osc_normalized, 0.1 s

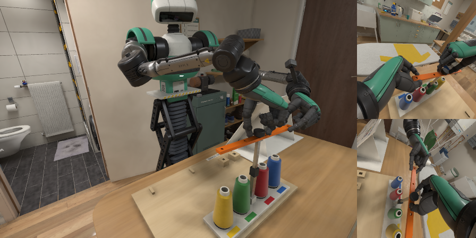R 624 -151 267, -1 0 -100, 45 89 0, 22, tips 15 21 124, 15 73 126, 6 44 74, -10 40 66, -22 39 59. L 639 -31 253, -16 -80 -58, -98 20 0, 5, tips 16 -33 124, 16 -61 126, 7 -45 63, -10 -43 56, -22 -42 51. Base. Camera 842 -545 464, -78 51 -36, 56 83 -5

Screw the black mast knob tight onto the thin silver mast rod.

[-0.002, 0.006, 0.003, 0.000, 0.000, 0.000, 0.63, -0.001, 0.025, 0.000, 0.000, -0.030, 0.000, 0.000, 0.000, 0.000, 0.000, 0.000, 0.000, 0.000, 0.000, 0.000, 0.000, 0.000, 0.000, 0.000, 0.000, 0.000, 1.00, 0.000, 0.000, 0.000, 0.000, 0.000, 0.000, 0.000, 0.000, 0.000, 0.000, 0.000, 0.000, 0.000, 0.000, 0.000, 0.000, 0.000, 0.000]
